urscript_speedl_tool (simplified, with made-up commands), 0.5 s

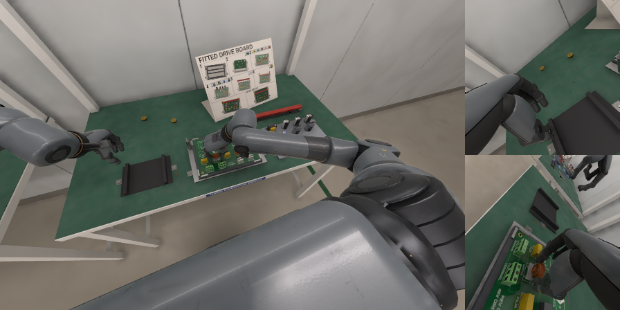R -70 534 361, -2 98 20, -100 -1 -7, 13, tips 17 25 123, 25 65 125, 6 45 63, -14 43 56. L -387 431 291, 0 100 0, 31 0 -95, 35, tips 17 -21 124, 26 -72 125, 6 -72 125, -13 -40 66. Base. Head -21 56. Camera 580, 0 83 56, 100 0 0

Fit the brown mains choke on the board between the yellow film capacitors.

right: speedl(in_tool([-0.001, 0.005, 0.012, -0.01, -0.01, 0.00]), a=5)
right: rq_move(255)
right: set_thumb([0.001, 0.009, -0.002])
right: set_index([0.000, -0.007, -0.003])
right: set_middle([0.000, 0.000, 0.000])
right: set_ring([0.000, 0.000, 0.000])
left: speedl(in_tool([0.000, 0.000, 0.000, 0.00, 0.00, 0.00]), a=5)
left: rq_move(163)
left: set_thumb([0.000, 0.000, 0.000])
left: set_index([0.000, 0.000, 0.000])
left: set_middle([0.000, 0.000, 0.000])
left: set_ring([0.000, 0.000, 0.000])
set_base([0.000, 0.000, 0.000])
set_head([0.00, 0.00])
